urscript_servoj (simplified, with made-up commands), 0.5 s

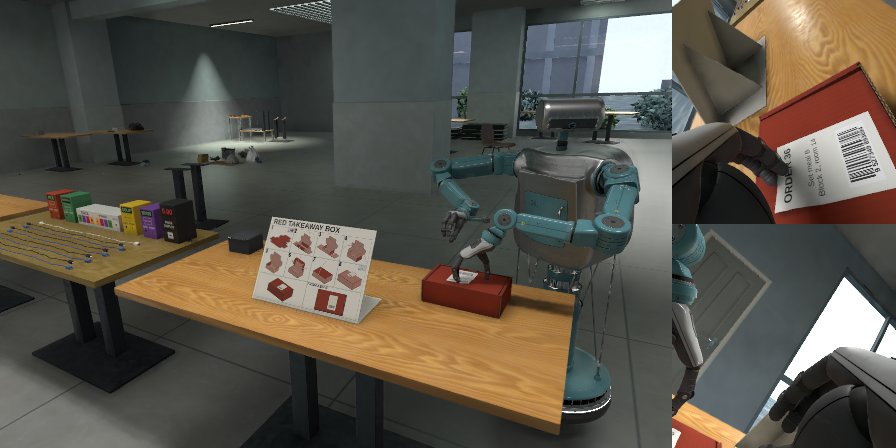R joints 93 43 -116 124 -32 -59 122, 540 -56 929, 62 44 -65, 64 21 74, 23, tips 15 28 124, 21 66 126, 4 66 126. L joints 76 36 -71 93 57 -66 26, 583 131 849, -7 5 -100, -87 49 8, 77, tips 15 -1 124, 21 -93 125, 4 -93 126. Torso joints 238. Base. Camera 1495 1203 1451, -36 -89 -29, -92 38 -3
right: servoj([1.6213, 0.7532, -2.0248, 2.1620, -0.5605, -1.0319, 2.1292])
right: rq_move(195)
right: set_thumb([0.015, 0.028, 0.124])
right: set_index([0.021, 0.066, 0.126])
right: set_middle([0.004, 0.066, 0.126])
left: servoj([1.3271, 0.6220, -1.2323, 1.6315, 0.9871, -1.1546, 0.4555])
left: rq_move(50)
left: set_thumb([0.015, -0.001, 0.124])
left: set_index([0.021, -0.093, 0.125])
left: set_middle([0.004, -0.093, 0.126])
set_torso([0.238])
set_base([0.000, 0.000, 0.0000])

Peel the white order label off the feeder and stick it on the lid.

right: servoj([1.6212, 0.7520, -2.0241, 2.1635, -0.5587, -1.0352, 2.1278])
right: set_thumb([0.015, 0.028, 0.125])
right: set_middle([0.004, 0.065, 0.126])
left: servoj([1.3401, 0.6022, -1.2343, 1.6246, 1.0019, -1.1874, 0.4610])
left: rq_move(127)
left: set_thumb([0.015, -0.017, 0.124])
left: set_index([0.021, -0.076, 0.125])
left: set_middle([0.004, -0.081, 0.125])
